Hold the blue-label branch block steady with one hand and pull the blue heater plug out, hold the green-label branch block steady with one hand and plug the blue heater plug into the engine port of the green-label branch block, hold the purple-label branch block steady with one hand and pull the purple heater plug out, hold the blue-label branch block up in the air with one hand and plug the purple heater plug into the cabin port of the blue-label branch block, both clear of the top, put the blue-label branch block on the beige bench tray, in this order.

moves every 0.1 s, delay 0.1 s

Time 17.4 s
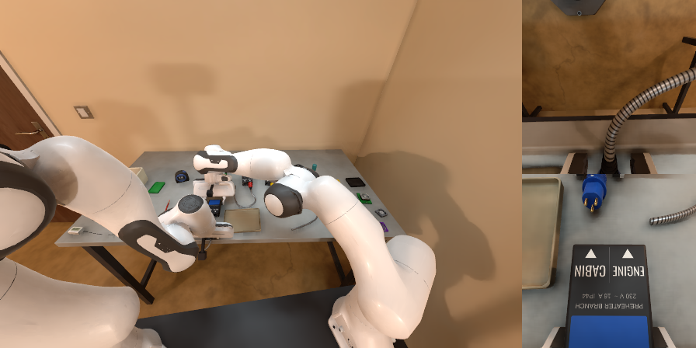C537 R441668405502585447400500496060e525597354 L446669360500597524400500501036e412535288

hold
hold
L500500500
hold
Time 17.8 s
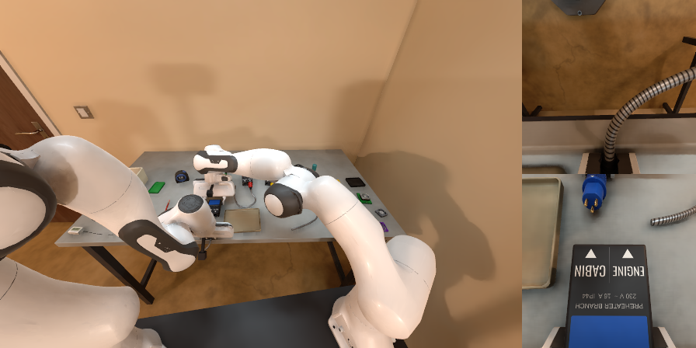C537 R441668405502585447400500496060e526597354 L446669360500597524400500501012e411535288

hold
hold
R500500500500500500515
hold
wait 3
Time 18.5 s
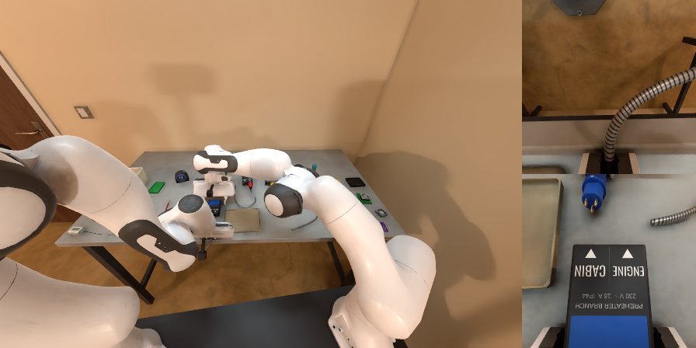C537 R441668405502585447400500496075e526597354 L446669360500597524400500501012e411535288

hold
R500499500 L500497500
R501496500 L500492501
R501490499 L499484502e509497472
R502485500 L499475502e506497461
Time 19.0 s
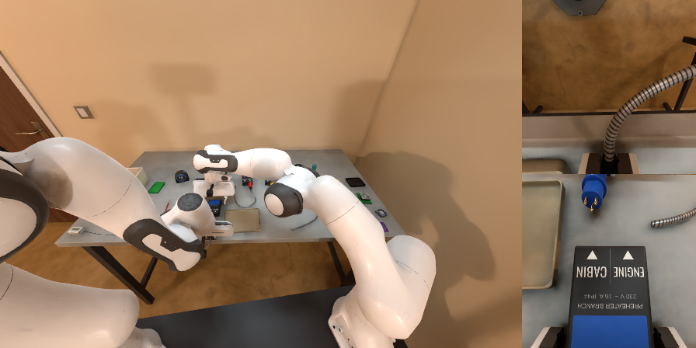C537 R442666405502585447400500496075e526595354 L446666361501597524400500501012e413534282

R505481500500499500500 L499466503501501501500
R510479501499496500500 L495461507500504501500
R517480501499491500500 L491463512499509500500
R524484502498486499500 L486468517499513500500
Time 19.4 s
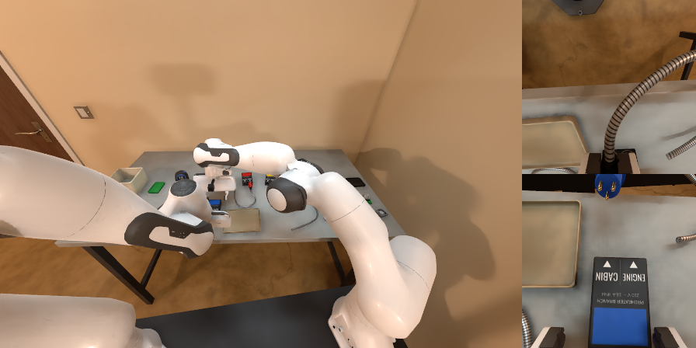C537 R446657405506584447401500489075e528589354 L444651364502597524400500509012e410533266

R532487502497481499500 L481475522500518501500
R539492503496477499500 L476483527500523501500
R544495504496474498500 L472489529499526500500
R547497504496471497500 L470492530499528500500
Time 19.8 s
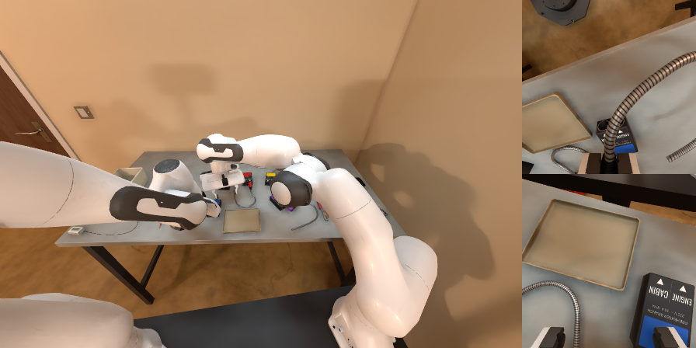C537 R462653406525581448410499457075e531584353 L434643374510597521409500542012e404533268

R547496503496470496500 L470492531500528501500
R546497504497471496500 L471493532500528501500
R541498504498471496500 L474493533500527501500
R535497504498470496500 L478494534501526500500
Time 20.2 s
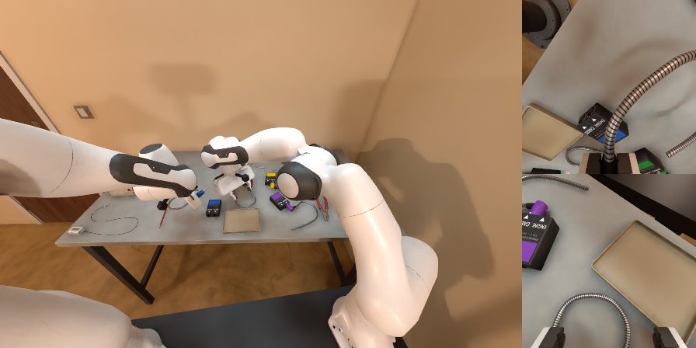C537 R482652408549578460438500422075e535573350 L422640389517598514436500577012e402533280

R526498503498470496500 L483495535501525500500
R519499502499470496500 L488496537500523501500
R512500501500470496500 L493496539501522501500
R506500500501470497500 L495497541501521500500
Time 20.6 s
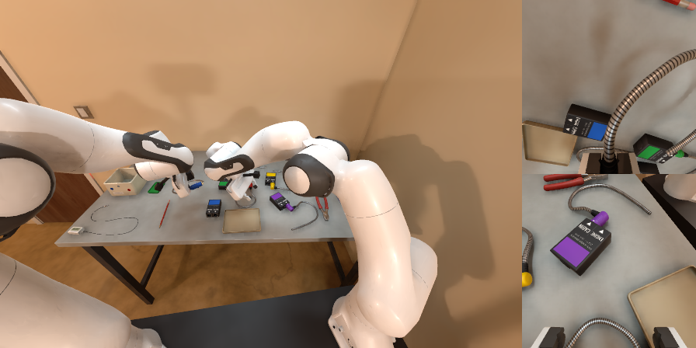C537 R491651409566574485478499402075e537564344 L416638405521598506469500595012e404536295

R503500500501470497500 L496498542501521500500
R503499501501470497500 L498498541501521500500
R499499502501470497500 L500498540501521500500
R494499504501470497500 L501499539500521500500
